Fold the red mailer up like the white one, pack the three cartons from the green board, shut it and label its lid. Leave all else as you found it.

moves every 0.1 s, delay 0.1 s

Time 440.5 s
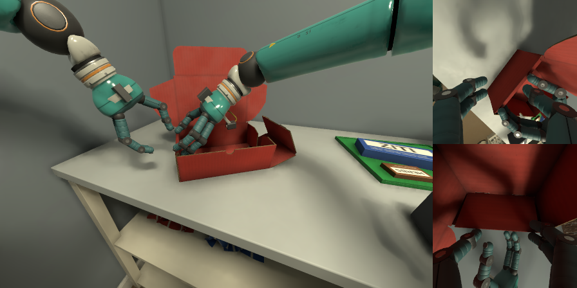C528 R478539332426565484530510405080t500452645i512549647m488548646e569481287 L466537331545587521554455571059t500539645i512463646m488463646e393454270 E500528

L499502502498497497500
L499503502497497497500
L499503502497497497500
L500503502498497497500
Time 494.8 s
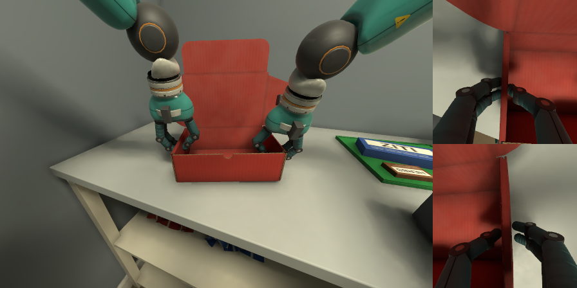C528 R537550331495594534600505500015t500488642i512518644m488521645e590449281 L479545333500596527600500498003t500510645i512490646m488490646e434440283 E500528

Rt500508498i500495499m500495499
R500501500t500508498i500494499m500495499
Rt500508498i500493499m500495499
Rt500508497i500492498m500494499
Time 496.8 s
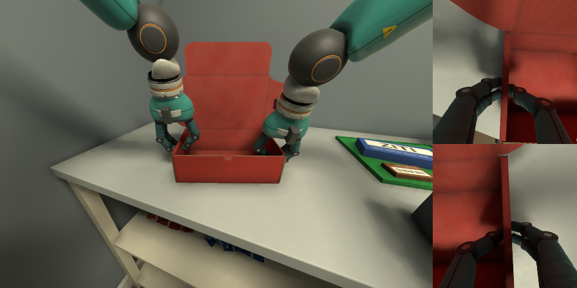C528 R537553331502594535600498499003t500495643i512514645m488515645e586451283 L479545333500596527600500498003t500510645i512490646m488490646e434440283 E500528

R501511500499500497500t500523486i500478490
Rt500523485m500481492
Rt500524485
hold
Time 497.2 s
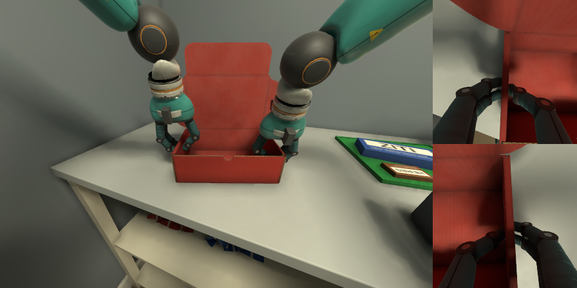C528 R537553331505594535600495499002t500495642i512515645m488515645e585451284 L479545333500596527600500498003t500510645i512490646m488490646e434440284 E500528

Rt500523486i500479491m500482492
Rt500511495i500490497m500491497
Rt500499500i500500501m500500501 L499502500
Rt500498500i500501500m500501500 L499503500
Rt500497500i500502500m500502500 L499504500
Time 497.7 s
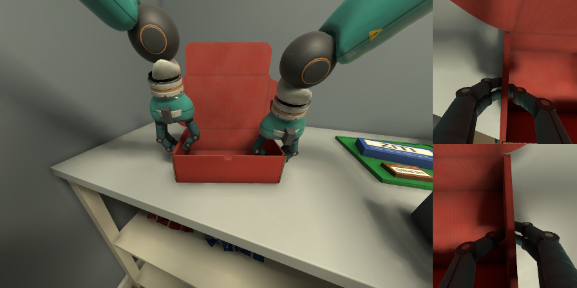C528 R537555331505594534600495499006t500493643i512516646m488516645e585452284 L479545333500596527600500498003t500510645i512490646m488490646e434440283 E500528

R501502501t500497500i500504500m500504500
Rt500490501i500506500m500506500 L499505500
R500496500t500486502i500504500m500505501 L499506500
R499493500t500485502i500501500m500501501 L499507499
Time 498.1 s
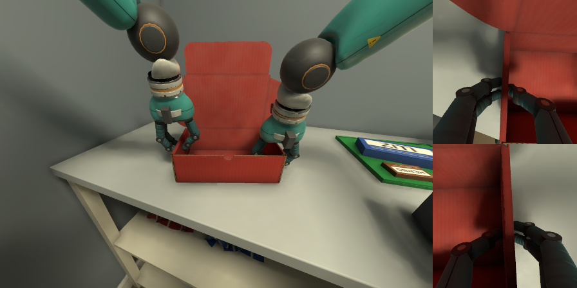C528 R538555331505594534600495499020t500484644i512521646m488521645e585451284 L479545333500596528600500498003t500510645i512490646m488490646e434440283 E500528

R499486501t500488502i500500501m500500501
R500479501t500492502
R500475501t500496501
R500475500t500500501
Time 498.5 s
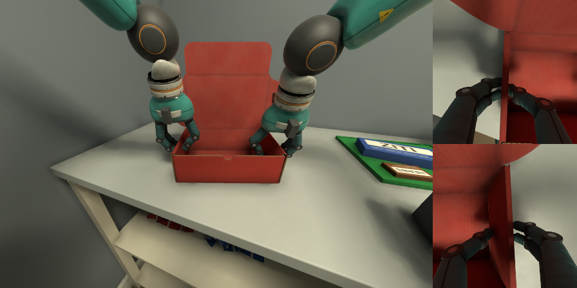C528 R538546331505594534600495499033t500471646i512521647m488521646e587446282 L479545333500596528600500498003t500510645i512490646m488490646e434440283 E500528

R500474501t500502500e502482494
R499474501t500504500
R499482501t500505498i500496499m500498500
Rt500513496i500490497m500491498
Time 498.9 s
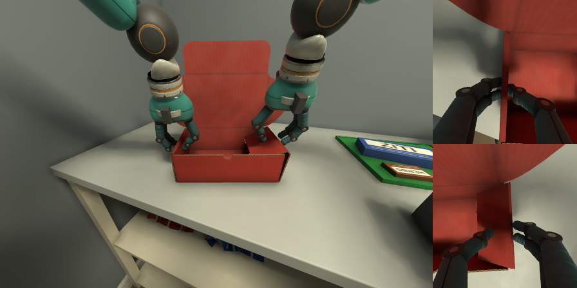C528 R537536331505594534600495499030t500474646i512521647m488521646e588440279 L479545333500596528600500498003t500510645i512490646m488490646e434440283 E500528

hold
R499500501t500500501i500503500m500501500
Rt500496502i500507502
Rm500506501
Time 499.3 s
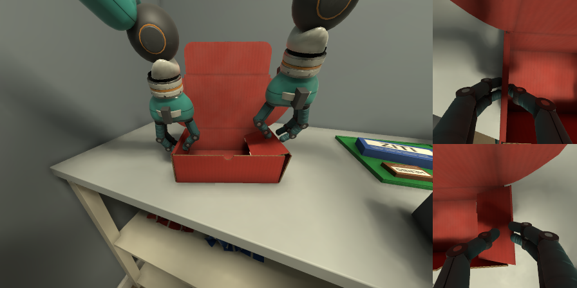C528 R538536331505594534600495499018t500481644i512516645m488518646e588440279 L479545333500596528600500498003t500510645i512490646m488490646e434440283 E500528

Rm500504501
R499500502
hold
Rm500499500
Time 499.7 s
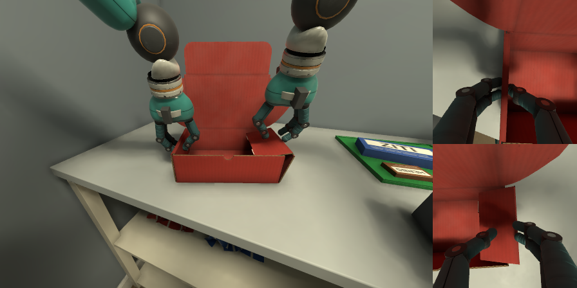C528 R537536331505594534600495499027t500478645i512521647m488524647e588440279 L479545333500596528600500498003t500510645i512490646m488490646e434440283 E500528

hold
Rm500498499
R500501501499500501500t500505500i500495500
R500499501498500505500
R499498501496500510500i500495500m500499500
R499498501495500512500t500505500i500495500
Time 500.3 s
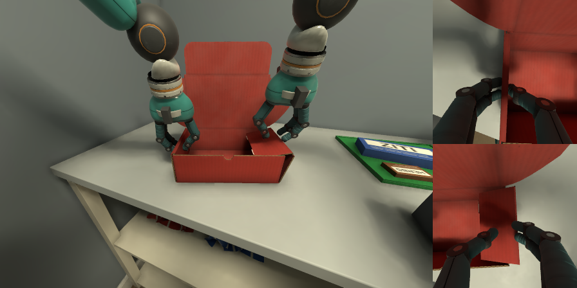C528 R537535331502595533600498499022t500481645i512518647m488524647e590440279 L479545333500596528600500498003t500510645i512490646m488490646e434440283 E500528

R500498502494499512500t500505500i500495500
R500497503495499511500i500495500
R499497502495500511500t500505500i500494500
R499498502495500512500t500505500i500494500
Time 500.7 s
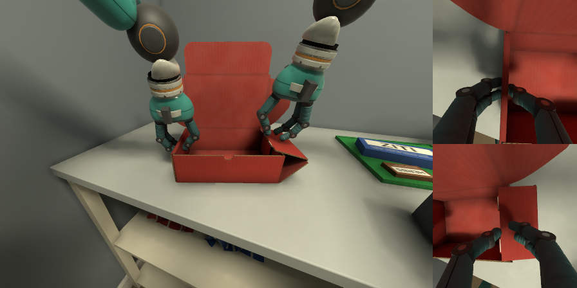C528 R536534332483596524598518499013t500487645i512512647m488523647e599445276 L479545333500596528600500498003t500510645i512490646m488490646e434440283 E500528

R500498502495500512500i500494500
R500498502495500511500t500505500i500494500
R500498502495500510500t500501499i500498499m500498499
R500499501497500506500t500510495i500492496m500490497
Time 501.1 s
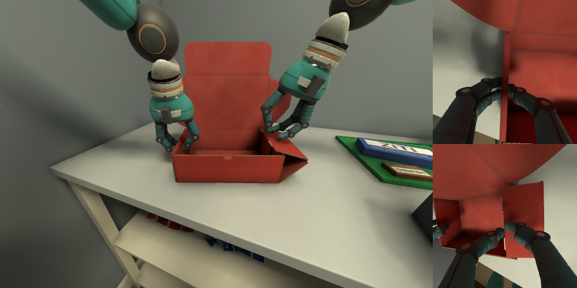C528 R535533332467593517594534497005t500492645i512506647m488523647e605450274 L479545333500596528600500498003t500510645i512490646m488490646e434440283 E500528

Rt500502500i500499500m500495500
Rm500496501
Rm500498501
Rm500496501
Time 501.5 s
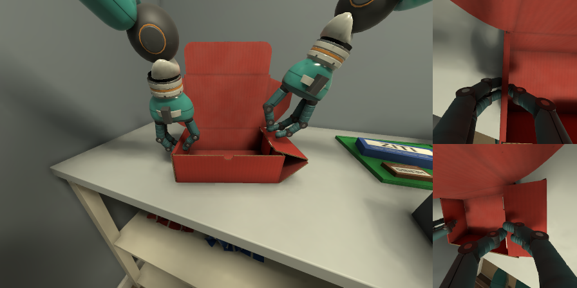C528 R535532332463592515593538497000t500494645i512505647m488517647e606451273 L479545333500596528600500498003t500510645i512490646m488490646e434440283 E500528

Rm500495500 Li500527484m500524488
R499501500m500495500
Rm500494499
Rm500495500
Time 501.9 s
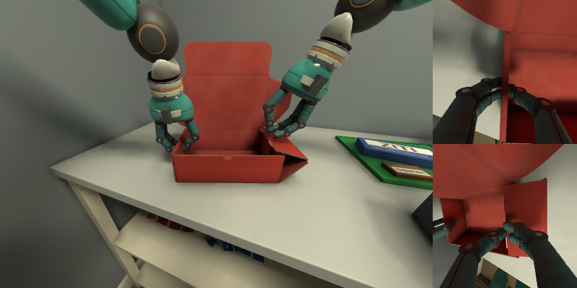C528 R535533332463592515593537497000t500494645i512505647m488511647e606451273 L479545333500596528600500498003t500510645i512490646m488490646e434440283 E500528

R500501501m500495500
Rm500495500
Ri500498499m500497500
R502497501501500501500t500497500i500502500m500502500
